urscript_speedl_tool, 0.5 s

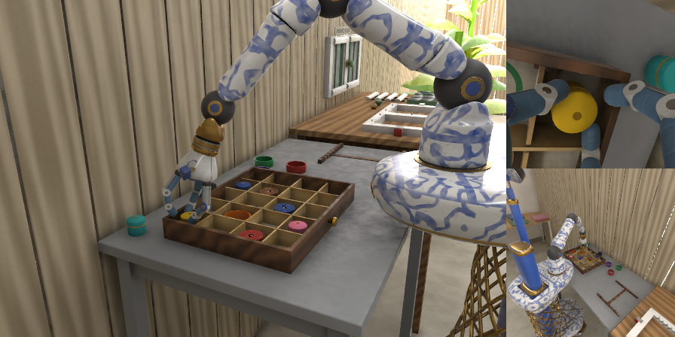R -163 403 882, -34 93 -10, -70 -18 69, 39, tips 0 -30 146, 19 11 144, -26 15 146. Base. Camera 458, -1 32 95, 100 2 0

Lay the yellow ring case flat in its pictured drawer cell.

speedl(in_tool([-0.002, -0.001, 0.005, 0.00, 0.00, 0.00]), a=5)
rq_move(177)
set_thumb([0.000, -0.017, 0.004])
set_index([0.002, 0.003, 0.000])
set_middle([-0.016, 0.016, 0.004])
set_base([0.000, 0.000, 0.000])
